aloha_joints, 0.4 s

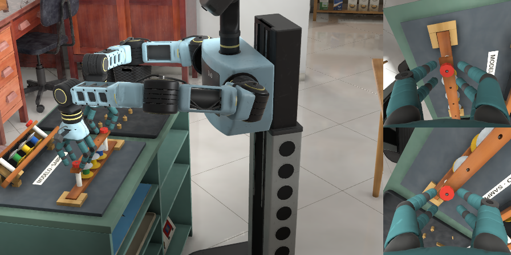R joints 82 40 -75 104 87 -101 48, 459 -139 113, 0 0 -100, 97 26 0, 36, tips 19 -26 131, 19 26 131, -19 26 131, -19 -27 131. L joints 107 16 -112 68 -68 81 11, 559 81 113, 0 0 -100, 80 -59 0, 36, tips 18 27 131, 19 -26 131, -19 -26 131, -19 26 131. Torso joints 593. Base. Camera 603 1657 947, -22 -87 -43, -97 26 -2
[1.873, 0.276, -1.955, 1.186, -1.184, 1.412, 0.186, 0.33, 0.018, 0.027, 0.131, 0.019, -0.026, 0.131, -0.019, -0.026, 0.131, -0.019, 0.026, 0.131, 1.437, 0.700, -1.310, 1.822, 1.511, -1.767, 0.842, 0.32, 0.019, -0.026, 0.131, 0.019, 0.026, 0.131, -0.019, 0.026, 0.131, -0.019, -0.027, 0.131, 0.593, 0.000, 0.000, 0.000]

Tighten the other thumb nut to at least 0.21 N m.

[1.897, 0.196, -2.041, 1.103, -1.096, 1.374, 1.087, 0.32, 0.018, 0.026, 0.131, 0.019, -0.026, 0.131, -0.019, -0.026, 0.131, -0.019, 0.026, 0.131, 1.430, 0.702, -1.313, 1.815, 1.503, -1.760, 0.709, 0.32, 0.019, -0.026, 0.131, 0.019, 0.026, 0.131, -0.019, 0.027, 0.131, -0.019, -0.026, 0.131, 0.596, 0.000, 0.000, 0.000]
